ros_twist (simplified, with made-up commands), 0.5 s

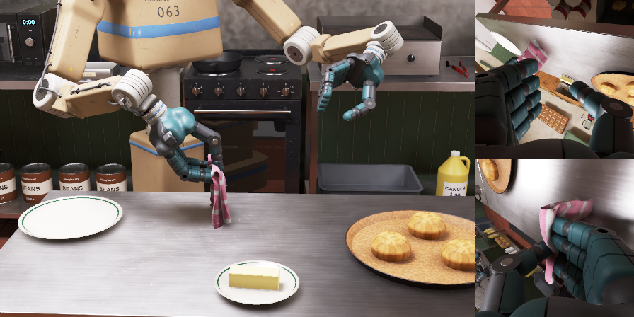R 539 -245 1030, 39 53 -75, -44 -61 -66, 0, tips 0 -16 179, 43 5 183, 14 5 183, -14 5 183, -43 5 183. L 597 156 1122, 3 -81 -58, 79 38 -48, 51, tips 0 40 181, 43 -36 183, 14 -36 183, -14 -36 183, -43 -36 183. Camera 1705 -1189 1592, -70 62 -34, 67 75 -1

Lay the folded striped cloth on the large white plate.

right_twist: {linear: {x: -0.099, y: -0.140, z: -0.109}, angular: {x: -0.34, y: 0.24, z: -0.01}}
right_gripper: {position: 0.000}
right_thumb: {thumb_x: 0.000, thumb_y: 0.000, thumb_z: 0.000}
right_index: {index_x: 0.000, index_y: 0.000, index_z: 0.000}
right_middle: {middle_x: 0.000, middle_y: 0.000, middle_z: 0.000}
right_ring: {ring_x: 0.000, ring_y: 0.000, ring_z: 0.000}
right_little: {little_x: 0.000, little_y: 0.000, little_z: 0.000}
left_twist: {linear: {x: 0.002, y: -0.001, z: -0.001}, angular: {x: 0.00, y: 0.00, z: 0.00}}
left_gripper: {position: 0.051}
left_thumb: {thumb_x: 0.000, thumb_y: 0.000, thumb_z: 0.000}
left_index: {index_x: 0.000, index_y: 0.000, index_z: 0.000}
left_middle: {middle_x: 0.000, middle_y: 0.000, middle_z: 0.000}
left_ring: {ring_x: 0.000, ring_y: 0.000, ring_z: 0.000}
left_little: {little_x: 0.000, little_y: 0.000, little_z: 0.000}
